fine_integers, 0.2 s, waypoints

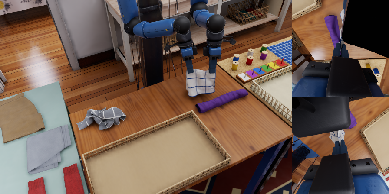R 448 -41 168, 28 9 -96, 88 -43 22, 5. L 497 50 167, 21 -9 -97, -88 42 -23, 7. Base. Camera 1200 -554 872, -67 24 -70, 40 91 -7
44754,-4109,16841,25543,16325,4432,545,49712,5042,16694,-15923,25372,-2813,715,0,0,0

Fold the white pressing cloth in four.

45524,-2404,16818,24433,17701,4778,697,49434,7184,16680,-17048,24241,-3063,798,1,-4,-3
